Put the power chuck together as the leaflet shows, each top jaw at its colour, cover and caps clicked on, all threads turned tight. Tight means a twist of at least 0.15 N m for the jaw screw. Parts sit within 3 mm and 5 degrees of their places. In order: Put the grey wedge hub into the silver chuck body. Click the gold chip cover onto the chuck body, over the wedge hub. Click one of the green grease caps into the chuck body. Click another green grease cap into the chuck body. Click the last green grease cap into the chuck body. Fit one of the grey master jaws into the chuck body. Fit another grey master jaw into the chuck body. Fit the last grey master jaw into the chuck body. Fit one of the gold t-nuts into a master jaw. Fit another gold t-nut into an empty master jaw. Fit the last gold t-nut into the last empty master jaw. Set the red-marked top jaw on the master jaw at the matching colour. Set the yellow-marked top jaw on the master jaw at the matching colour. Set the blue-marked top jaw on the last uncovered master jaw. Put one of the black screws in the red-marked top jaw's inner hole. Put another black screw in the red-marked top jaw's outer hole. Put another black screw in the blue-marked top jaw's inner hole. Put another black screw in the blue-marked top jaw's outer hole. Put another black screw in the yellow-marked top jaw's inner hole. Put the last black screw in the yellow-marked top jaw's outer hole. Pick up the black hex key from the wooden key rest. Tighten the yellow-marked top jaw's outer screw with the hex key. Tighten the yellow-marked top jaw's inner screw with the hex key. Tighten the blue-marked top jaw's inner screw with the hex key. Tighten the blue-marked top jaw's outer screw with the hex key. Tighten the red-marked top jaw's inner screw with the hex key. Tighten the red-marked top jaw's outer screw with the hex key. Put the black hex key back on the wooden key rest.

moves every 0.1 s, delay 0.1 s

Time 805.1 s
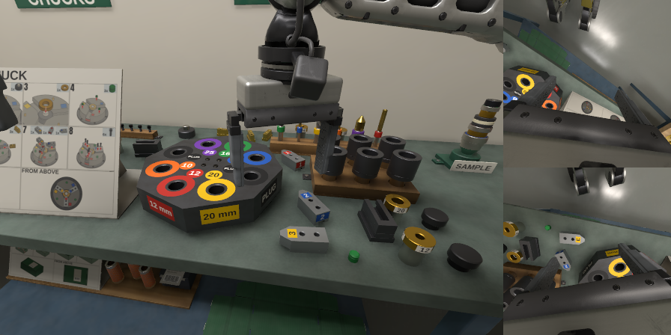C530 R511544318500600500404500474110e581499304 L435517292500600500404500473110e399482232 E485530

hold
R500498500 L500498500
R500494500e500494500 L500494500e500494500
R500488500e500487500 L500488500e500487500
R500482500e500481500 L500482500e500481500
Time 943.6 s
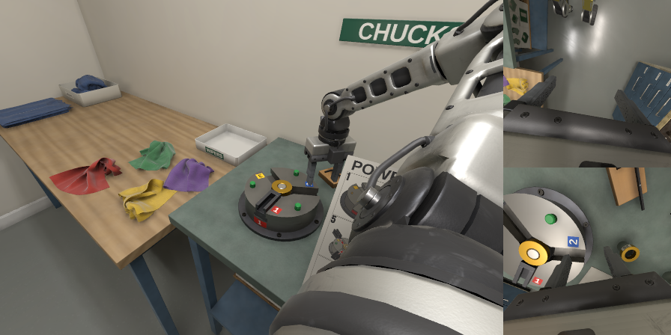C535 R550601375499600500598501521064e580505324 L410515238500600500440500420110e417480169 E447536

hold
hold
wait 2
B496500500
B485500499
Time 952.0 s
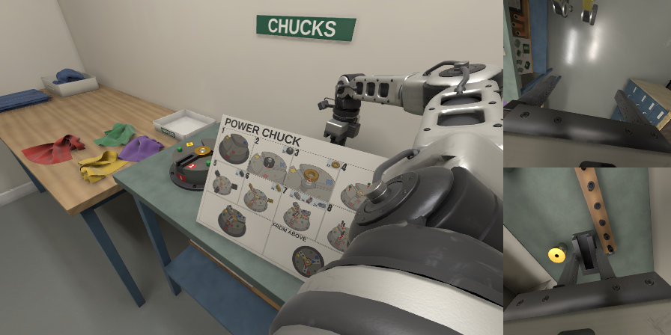C535 R565599404500600500572500569032e577529334 L410515238500600500440500420110e417480169 E447536

hold
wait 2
B501500500
B508500500
B520500500
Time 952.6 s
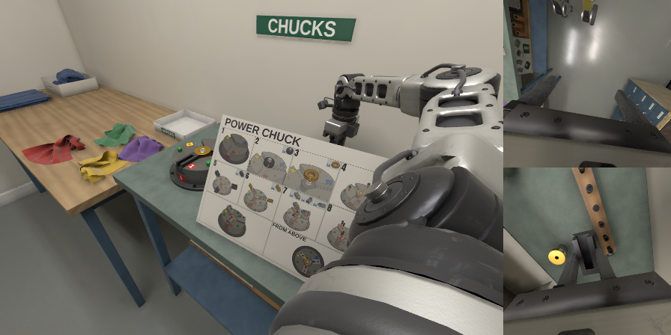C535 R565599404500600500573500569032e576530335 L410515238500600500440500420110e417480169 E447536

B535500500
B547500501
B556500501
B560500501
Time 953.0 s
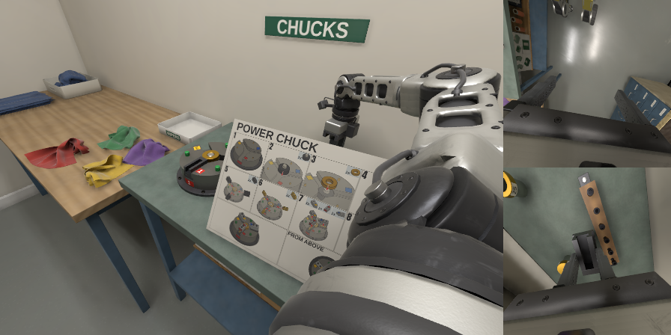C535 R565599404500600500573500569032e576530335 L410515238500600500440500420110e417480169 E447536

B562500500
B559500500
B553500500
B544500501
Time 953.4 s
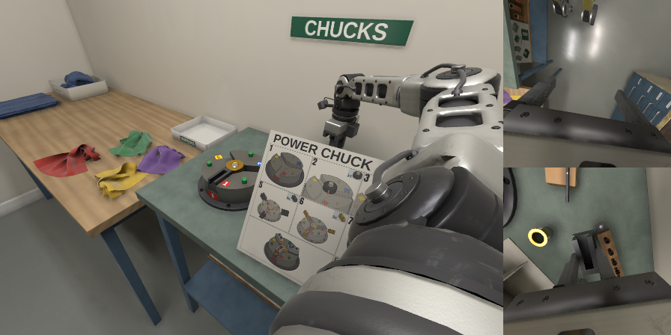C535 R565599404500600500573500569032e577530334 L410516238500600500440500420110e417480169 E447536

B532500501
B518500500
B508500500
B511500500
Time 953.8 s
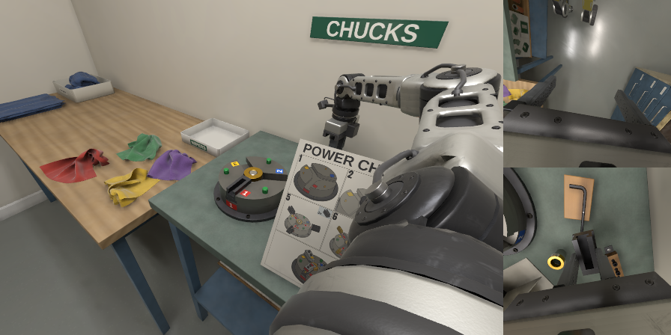C535 R566600404500600500573500569032e577530334 L410516238500600500440500420110e418480169 E447536

B524500500
B539500499
B551500499
B559500499
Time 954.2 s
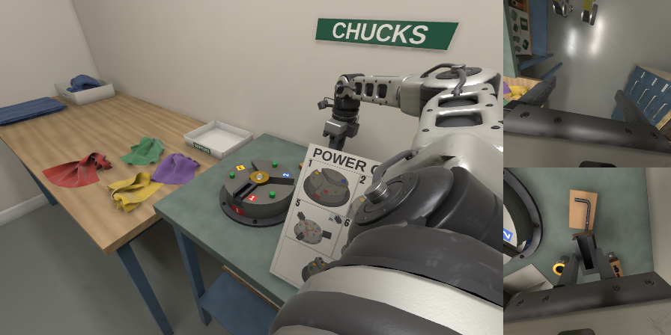C535 R565599405500600500573500569032e576530335 L410515238500600500440500420110e417480169 E447536

B562500500
B561500500
B556500499
B548500499
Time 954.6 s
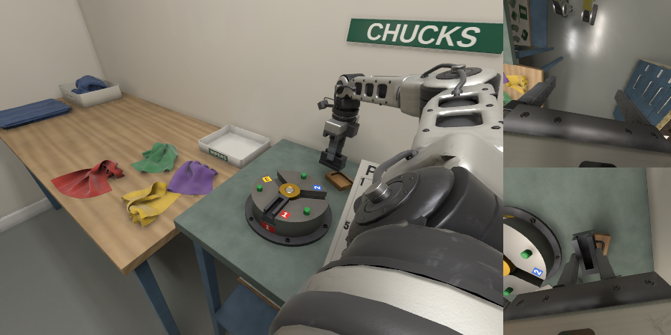C535 R565600404500600500573500569032e577530334 L410516238500600500440500420110e417480169 E447536

B537500499
B524500500
B510500500
hold
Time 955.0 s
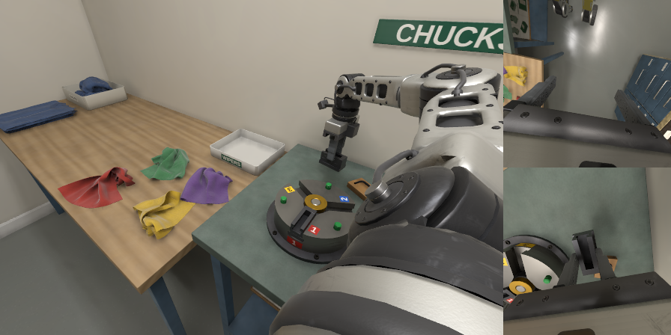C535 R566600404500600500573500569032e577530334 L410516238500600500440500420110e418480169 E447536

hold
hold
hold
hold
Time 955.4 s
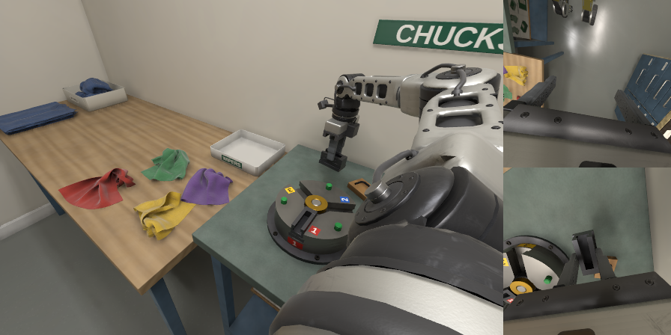C535 R565599404500600500573500569032e576530335 L410515238500600500440500420110e417480169 E447536

hold
R491498497500502500500
R481499495500505500500
R468501493500508500500
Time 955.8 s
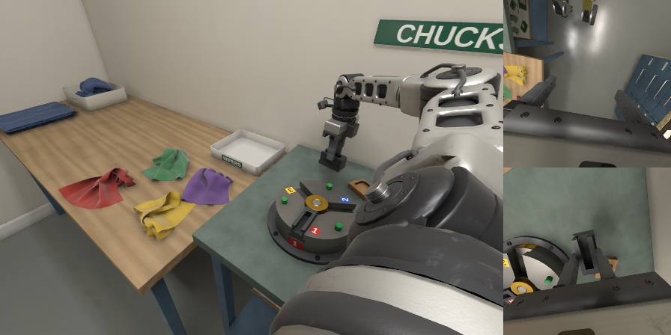C535 R564600404500600500573500568032e576530334 L410515238500600500440500420110e417480169 E447536

R459501491500510500500
R450502488500512500500
R447502486500514500500
R446500485500514501500
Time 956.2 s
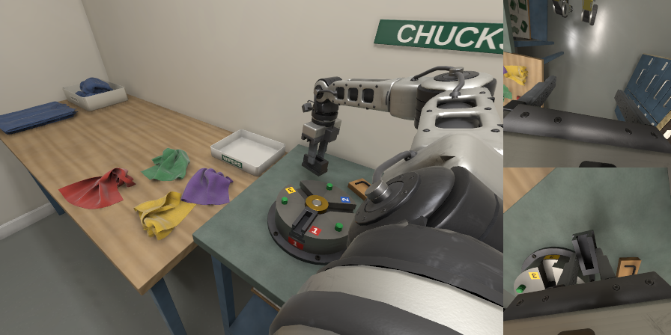C535 R548601400501600500582499557032e575532335 L410515238500600500440500420110e417480169 E447536

R452497485500513501500
R468504489500509501500
R485513492500505500500
R498512491
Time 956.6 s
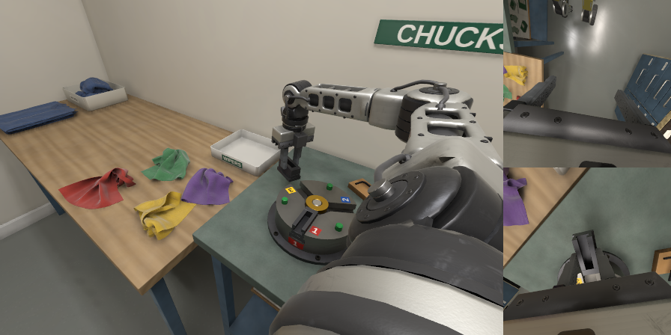C535 R528602394500600500591500541032e572538338 L410516238500600500440500420110e417480169 E447536

R502504490
R503498493
hold
hold
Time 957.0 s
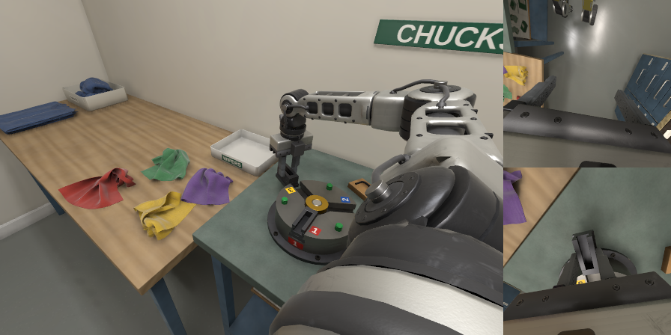C535 R528606391500600500592500540032e573536337 L410515238500600500440500420110e417480169 E447536

hold
hold
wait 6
R501497498
hold
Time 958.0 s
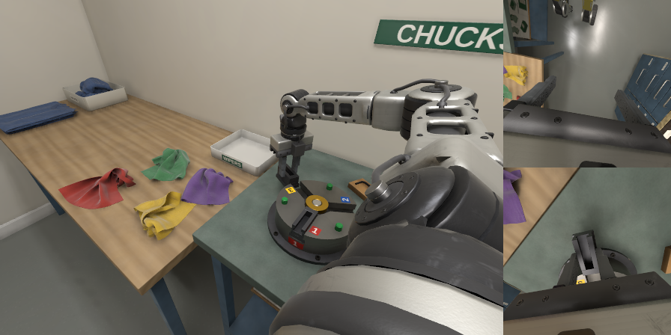C535 R528606391500600500592500540032e573536337 L410516238500600500440500420110e417480169 E447536

hold
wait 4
R500498499
R501499498499500500500
R502499497
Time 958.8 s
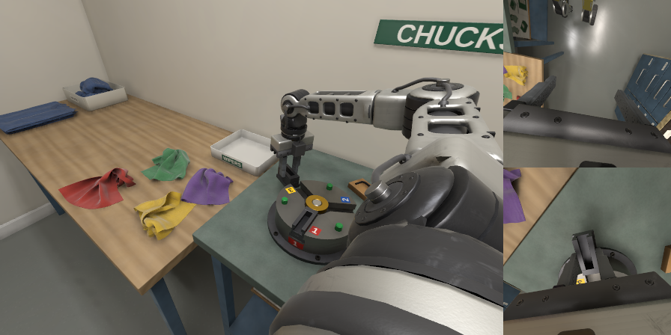C535 R528606391500600500592500540032e573535337 L410516238500600500440500420110e417480169 E447536

R502498496
R501498497
R501499497
hold
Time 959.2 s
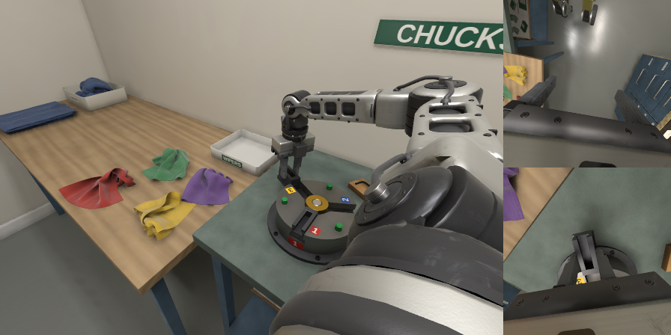C535 R529607389500600499592500540032e574535336 L410515238500600500440500420110e417480169 E447536

hold
hold
R502498494
R505498489
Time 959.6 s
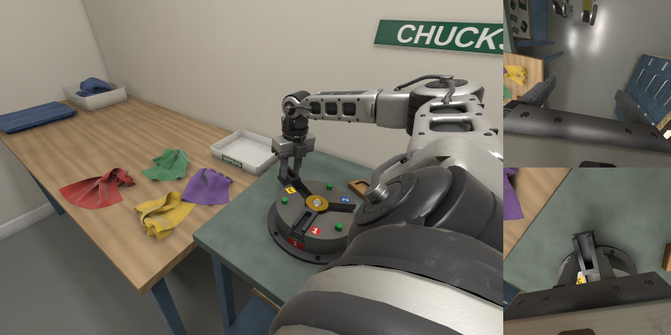C535 R529607389500600499592500540032e574534336 L410516238500600500440500420110e417480169 E447536

R506498485
R506498485
R507498485
R507498484
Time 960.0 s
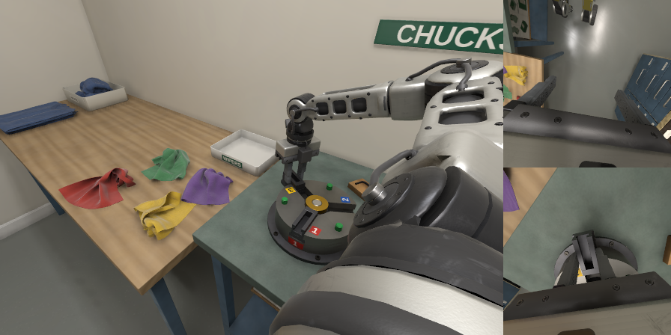C535 R532607383500600499592500540032e577528334 L410516238500600500440500420110e417480169 E447536

R507498484
R506498484
R506499486
R505499487
